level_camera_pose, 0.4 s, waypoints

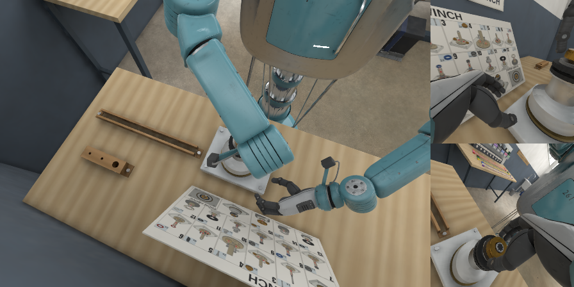R 55 520 216, 0 100 0, 4 0 100, 56, tips 15 11 125, 21 82 126, 4 82 125. L 128 643 102, -51 71 49, 72 3 70, 54, tips 15 -12 124, 21 -81 125, 5 -81 126. Base. Camera 725, -3 93 36, 100 4 0
R514630304500600500504500600056t500500500i500500500m500500500 L532661275449571549572503570054t500500500i500500500m500500500 B500500500

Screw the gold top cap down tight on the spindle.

R514630304500600500504500600047t500504500i500495500m500495500 L532661275449571549572503570055m500501500
